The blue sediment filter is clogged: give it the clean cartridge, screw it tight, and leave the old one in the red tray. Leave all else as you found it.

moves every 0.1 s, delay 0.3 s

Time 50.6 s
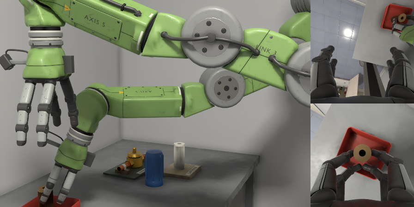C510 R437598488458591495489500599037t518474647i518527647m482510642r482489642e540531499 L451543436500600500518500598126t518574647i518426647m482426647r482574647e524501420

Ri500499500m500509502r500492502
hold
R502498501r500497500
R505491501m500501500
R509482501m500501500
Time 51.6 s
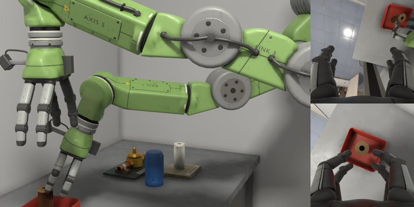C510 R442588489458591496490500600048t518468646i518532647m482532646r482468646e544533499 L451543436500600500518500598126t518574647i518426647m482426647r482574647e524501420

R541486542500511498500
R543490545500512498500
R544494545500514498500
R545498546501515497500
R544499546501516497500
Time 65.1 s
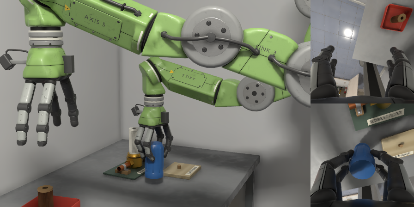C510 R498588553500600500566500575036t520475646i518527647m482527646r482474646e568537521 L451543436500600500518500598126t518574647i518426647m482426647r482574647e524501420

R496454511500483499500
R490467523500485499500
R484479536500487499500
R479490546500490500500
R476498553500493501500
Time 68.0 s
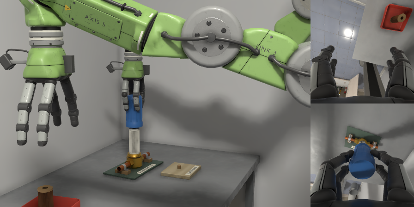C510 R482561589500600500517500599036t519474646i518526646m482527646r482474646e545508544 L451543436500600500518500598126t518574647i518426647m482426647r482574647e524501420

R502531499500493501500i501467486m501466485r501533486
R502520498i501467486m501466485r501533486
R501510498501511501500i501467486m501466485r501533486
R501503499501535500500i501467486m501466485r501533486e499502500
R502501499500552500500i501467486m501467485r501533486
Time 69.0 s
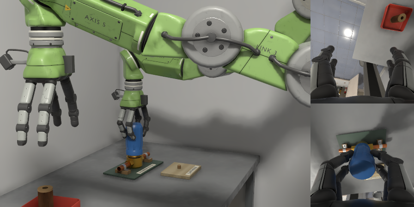C510 R481583589500600500565500576036t519474646i518526646m482527646r482473646e545519544 L451543436500600500518500598126t518574647i518426647m482426647r482574647e524501420

R502502498500558500500i502467486m502467486r502533486
R502501498500559500500i502467486m502467486r502533486
R502501498500559499500i502467486m502467486r502533486
R502502498499558500500i502467486m502467486r502533486
R501501498499558500500i502467486m502467486r502533486
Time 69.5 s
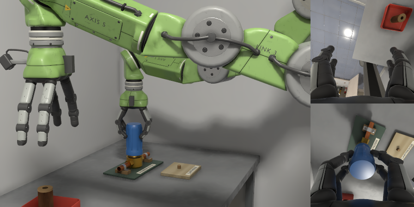C510 R482583589499600500594501466036t519474646i518526646m482527646r482474646e545524544 L451543436500600500518500598126t518574647i518426647m482426647r482574647e524501420

R501501498500559500500i502467486m502467486r502533486
R501502499500559500500i502467486m502467486r502533486
R501502499500558500500i502467486m502467486r502533486
R501501499500558500500i502467486m502467486r502533486
R501501499500559500500i502467486m502467486r502533486
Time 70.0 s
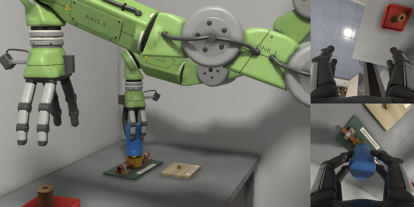C510 R482584589500600500523500403036t519474646i518526646m482527646r482474646e545525544 L451543436500600500518500598126t518574647i518426647m482426647r482574647e524501420

R501502499499559500500i502467486m502467486r502533486
R501501499499558500500i502467486m502467486r502533486
R501501499500558500500i502467486m502467486r502533486
R501502499500559500500i502467486m502467486r502533486
R501501499500559500500i502467486m502467486r502533486
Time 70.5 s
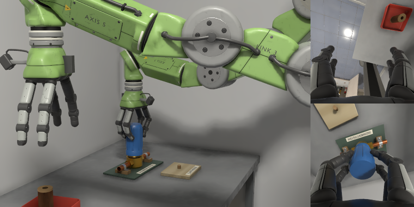C510 R482584589500600500417500445036t519474646i518526646m482527646r482474646e545527545 L451543436500600500518500598126t518574647i518426647m482426647r482574647e524501420

R501501499500558500500i502467486m502467486r502533486
R502502499500558500500i502467486m502467486r502533486
R502501499500559500500i502467486m502467486r502533486
R502501499500546500500i502467486m502467486r502533486
R502501499501522500500i502467486m502466486r502533486
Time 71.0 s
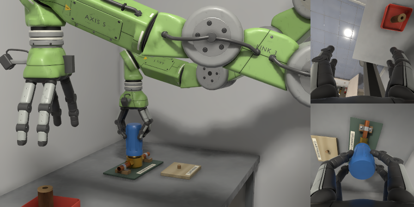C510 R482584589500600500413500549036t519474646i518526646m482527646r482473646e544528545 L451543436500600500518500598126t518574647i518426647m482426647r482574647e524501420

Ri502467486m502467486r502533486
R502501499500500500500i502467486m502467486r502533486
Ri502467486m502466486r502533486
Ri502467486m502466486r502533486
Rt500512497i501482495m501482495r501518495
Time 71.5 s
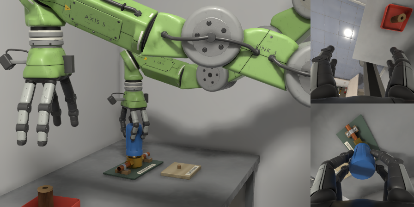C510 R482584589500600500450500586036t519474646i518526646m482527646r482474646e545528545 L451543436500600500517500598126t518574647i518426647m482426647r482574647e524501420

Rt500501500i500499500m500499500r500501500
Rt500499500i500501500m500501500r500499500
Rt500499500i500501500m500501500r500499500
Rt500498500i500501500m500501500r500499500
Rt500498500i500502500m500502500r500498500
Rt499493500i500507500m500506500r500494500
Rt499493500i500507500m500507500r500493500
Rt499495500i500505500m500504500r500495500
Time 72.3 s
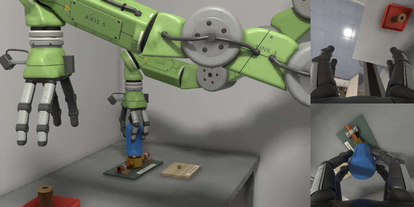C510 R482584589500600500450500586042t519471647i518529647m482530646r482471646e545528544 L451543436500600500518500598126t518574647i518426647m482426647r482574647e524501420

Rt500499500i500501500r500498500
R501499499500487500500
R501499499500463500500
R501498499500447500500
R501498498500441500500
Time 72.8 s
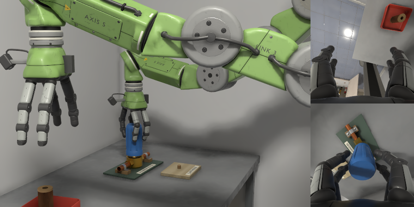C510 R482584589500600500449500586055t518465647i518535647m482535646r482465646e545529544 L451543436500600500518500598126t518574647i518426647m482426647r482574647e524501420

R501499498500441500500
R501498498500441500500
R501497499500441500500
R502498499500441500500
R502499499500441500500
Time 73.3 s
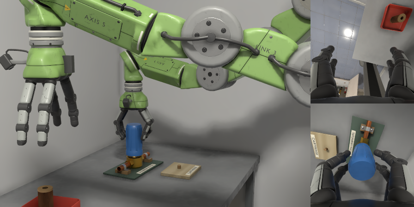C510 R482584589500600500400500500054t518465647i518535647m482535646r482465646e545527544 L451543436500600500518500598126t518574647i518426647m482426647r482574647e524501420

R501499498500441500500
R501498499500440500500
R502498499500440500500
R502498499500441500500
R501498498500441500500
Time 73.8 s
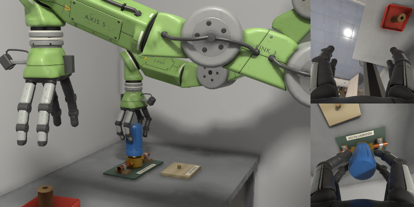C510 R481584589500600500446500416054t518465647i518535647m482535646r482465646e545526544 L451543436500600500518500598126t518574647i518426647m482426647r482574647e524501420

R501498498500441500500
R501498499500441500500
R501499499500441500500
R502498499500440501500
R502498498500441501500
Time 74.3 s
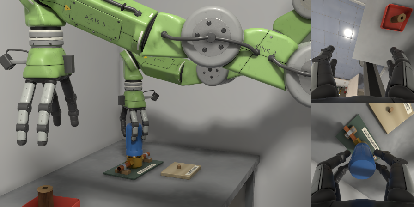C510 R481584589500600500553500415054t518465647i518535647m482535646r482465646e545524544 L451543436500600500518500598126t518574647i518426647m482426647r482574647e524501420

R501498499500441500500
R501499499500441500500
R501498498500441500500
R502498498500454500500
R502498499500478501500
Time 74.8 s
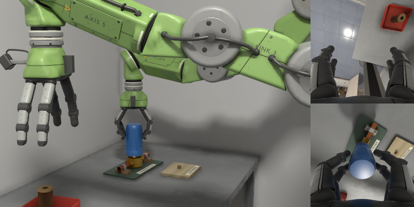C510 R482584589500600500599500512054t518465647i518535647m482535646r482465646e545521544 L451543436500600500518500598126t518574647i518426647m482426647r482574647e524501420

hold
hold
hold
R501500499t500505500i500495500m500495500r500505500
hold
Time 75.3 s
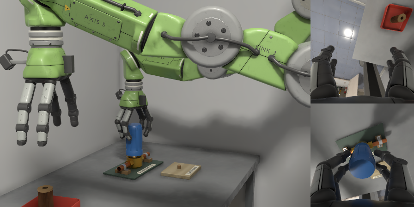C510 R482583589500600500572500569054t518465647i518535647m482535646r482465646e545520544 L451543436500600500518500598126t518574647i518426647m482426647r482574647e524501420

R501499498501501500500t500505500i500495500
Rt500504500i500495500m500495500r500505500
R501499498500501500500
R502499499500505500500t500510497i500485496m500485496r500514496
R502499499500525500500t500517494i500474491m500475492r500524492
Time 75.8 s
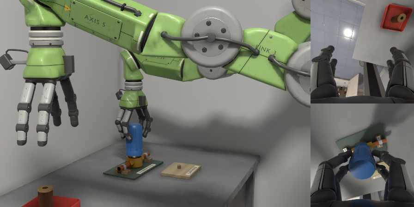C510 R481584589500600500573500568045t518470647i518531647m482531646r482469646e545520544 L451543436500600500518500598126t518574647i518426647m482426647r482574647e524501420

R501499499500547500500t500518494
R501499499500558500500t500515496i500479494m500480494r500520494
R501498499500560500500t500512497i500481495m500482495r500518495
R501498499500559500500t500511497i500483495m500484496r500516496
R501498499500559500500t499510497i500484495m500485496r500514496
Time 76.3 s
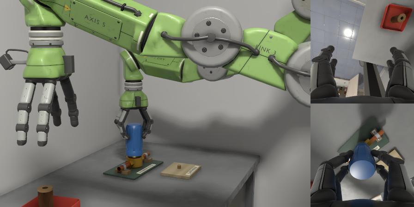C510 R482584589500600500597500526039t519473646i518527646m482528646r482473646e545521544 L451543436500600500518500598126t518574647i518426647m482426647r482574647e524501420

R501498498500560500500t499509498i500485496m500486497r500513497
R501499498501559500500i500486496m500487497
R501499498501559500500t500509498r500512497
R501499498500559500500i500487497m500487497
R501499499500559500500t500509498m500488497r500512497
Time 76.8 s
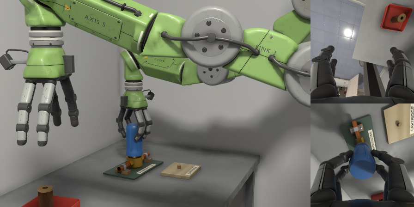C510 R482584589500600500556500417039t518473646i518528646m482528646r482472646e545525544 L451543436500600500518500598126t518574647i518426647m482426647r482574647e524501420

R501499499500559500500
R501499499500559500500t499508498i500488497r500511497
R501499499500560500500m500489497
R501499499500560500500i500489497r500511498
R501499499500559501500t500508498
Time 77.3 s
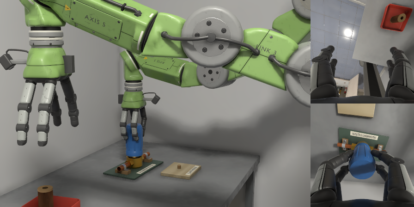C510 R482584589500600500460500408040t519472646i518528646m482528646r482472646e545526544 L451543436500600500518500598126t518574647i518426647m482426647r482574647e524501420

R501499499500559501500
R501499499500559500500
R501499499500559500500
R501499499500559500500
R501499499500560500500
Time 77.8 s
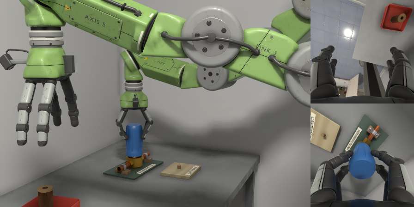C510 R482584589500600500400500497040t519472646i518528646m482528646r482472646e545528544 L451543436500600500518500598126t518574647i518426647m482426647r482574647e524501420

R501499499500555500500
R501499498500534501500
R502499498501512501500
hold
R501499499500500500500
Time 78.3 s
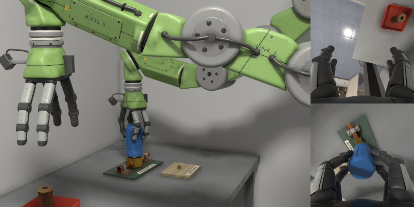C510 R481584589500600500450500586040t519472646i518528646m482528646r482472646e545528545 L451543436500600500518500598126t518574647i518426647m482426647r482574647e524501420

hold
hold
Rt500506498i500492498m500492498r500508498
Rt500502500i500497500m500497500r500503500
R501498499500499500500t500499500i500501500m500501500r500499500
Rt500499500i500501500m500501500r500499500
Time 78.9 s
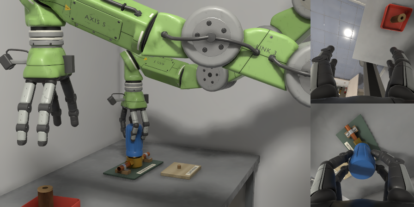C510 R482584589500600500451500587040t519472646i518528646m482528646r482472646e545528545 L451543436500600500518500598126t518574647i518426647m482426647r482574647e524501420

Rt500498500i500502500m500502500r500498500
R501499498501495500500t500498500i500502500m500502500r500498500
R502499498500474500500t500495500i500505500m500505500r500495500
R502499499500452500500
R502498499500443500500
R501498498500441500500i500502500
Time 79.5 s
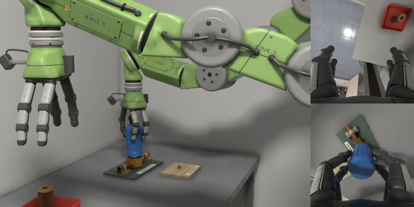C510 R481584589500600500443500582046t519469647i518530646m482531646r482469647e545528544 L451543436500600500518500598126t518574647i518426647m482426647r482574647e524501420

R501499498500441500500
R501499499500441500500
R501498499500441500500
R502499499500440500500
R502499499500441500500
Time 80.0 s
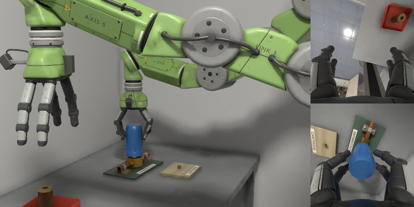C510 R481584589500600500401500489053t519465647i518534646m482535646r482465646e545527544 L451543436500600500518500598126t518574647i518426647m482426647r482574647e524501420

R501498499500441500500
R501498498500441500500
R502499498500441500500
R502499499500441500500
R501498499500441500500
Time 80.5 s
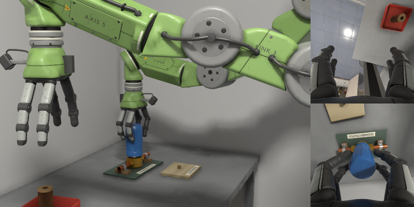C510 R481584589500600500457500410054t519465647i518535646m482535646r482465646e545526544 L451543436500600500518500598126t518574647i518426647m482426647r482574647e524501420

R501498498500440500500
R501498498500440500500
R502499499500441500500
R502499499500441501500
R501498499500441501500
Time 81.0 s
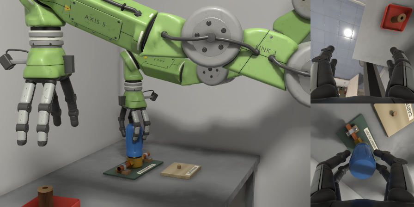C510 R481584589500600500571499430054t519465647i518535646m482535646r482465646e545523544 L451543436500600500518500598126t518574647i518426647m482426647r482574647e524501420

R501498499501441500500
R501499499501441500500
R502499498500445500500
R502498499500466500500
R501498499500488500500
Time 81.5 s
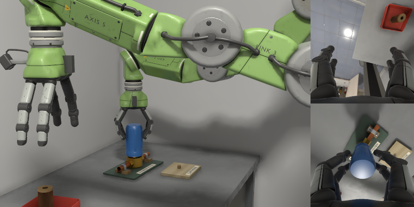C510 R481584589500600500597500522054t519465647i518535646m482535646r482465646e545521544 L451543436500600500518500598126t518574647i518426647m482426647r482574647e524501420

R501499499
hold
Rt499503500i500497500m500498500r500503500
Rt499505500i500495500m500495500r500505500
hold
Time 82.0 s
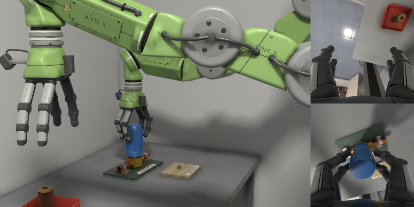C510 R481584589500600500572500569054t519465647i518535646m482535646r482465646e545520544 L451543436500600500518500598126t518574647i518426647m482426647r482574647e524501420

R501499498500501500500t500505500i500495500m500496500r500505500
Rt500501500i500499500m500499500r500501500
Rt500507498i500491498m500491498r500510498
R502499499500505500500t500514496i500480494m500480494r500520494
R502499499500526501500t500519494i500473491m500473491r500527491
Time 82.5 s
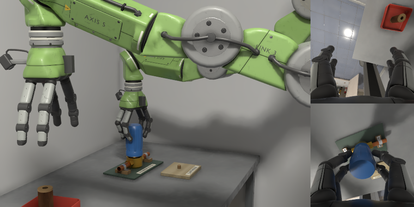C510 R481584589500600500573500568043t518471647i518530646m482530646r482470647e545520544 L451543436500600500518500598126t518574647i518426647m482426647r482574647e524501420

R501499499500547501500t500516495i500476492m500477493r500523492
R501499499500557500500t500514496i500480494m500480495r500520494
R501499499500559500500t500511497i500483495m500483496r500516495
R501499499500560500500t500510497i500485496m500486496r500514496
R501499499500560500500t500508498i500487497m500487497r500513497
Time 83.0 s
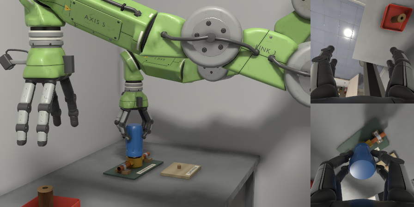C510 R482584589500600500597500526038t518473646i518527646m482527645r482473646e545522544 L451543436500600500518500598126t518574647i518426647m482426647r482574647e524501420

R501499499500559500500i500488497m500488497r500512497
R501499498500559500500t500507498m500489497r500511497
R501499498500559500500i500489497
R501499499500559500500r500510497
R501499499500560500500
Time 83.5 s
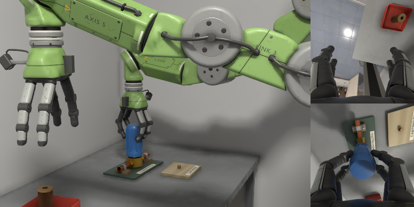C510 R482584589500600500573500432039t519473646i518528646m482528646r482473646e545524544 L451543436500600500518500598126t518574647i518426647m482426647r482574647e524501420

R501499499500559500500i500488497r500511497
R501499499500559500500r500512497
R501499499500559500500t499509498i500487497m500488497
R501499499500559500500r500513497
R501499499500559500500
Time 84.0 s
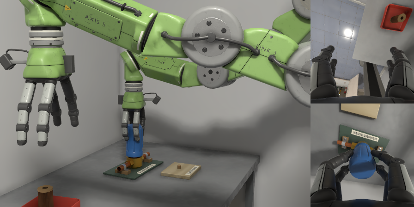C510 R482585589500600500460500408039t519473646i518527646m482527646r482473646e545527544 L451543436500600500518500598126t518574647i518426647m482426647r482574647e524501420

R501499499500560500500
R501499499500560500500
R501499499500559500500
R501499499500559500500
R501499499500559500500t500508498i500489497m500489498r500512497
